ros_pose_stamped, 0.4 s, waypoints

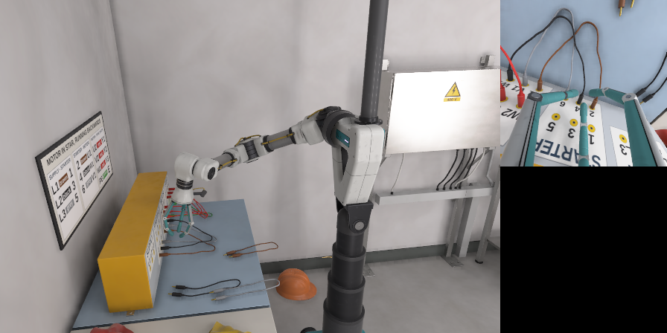R 648 -129 969, 23 -3 -97, 17 99 1, 25, tips 0 -19 199, 16 10 199, -16 9 200. Base. Camera 477 1030 1675, -10 -93 -36, -99 11 -3
pose: {position: {x: 0.6475, y: -0.1288, z: 0.9692}, orientation: {x: 0.086, y: 0.990, z: -0.006, w: 0.114}}
gripper: {position: 0.0250}
thumb: {thumb_x: 0.0000, thumb_y: -0.0188, thumb_z: 0.1993}
index: {index_x: 0.0164, index_y: 0.0096, index_z: 0.1992}
middle: {middle_x: -0.0163, middle_y: 0.0095, middle_z: 0.1995}
base: {forward: 0.0000, left: 0.0000, turn_left: 0.000}

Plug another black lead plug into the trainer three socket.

pose: {position: {x: 0.6321, y: 0.0446, z: 0.9210}, orientation: {x: 0.127, y: 0.992, z: 0.000, w: 0.012}}
gripper: {position: 0.0254}
thumb: {thumb_x: 0.0000, thumb_y: -0.0189, thumb_z: 0.1992}
index: {index_x: 0.0170, index_y: 0.0096, index_z: 0.1990}
middle: {middle_x: -0.0166, middle_y: 0.0096, middle_z: 0.1996}
base: {forward: 0.0001, left: -0.0001, turn_left: 0.001}
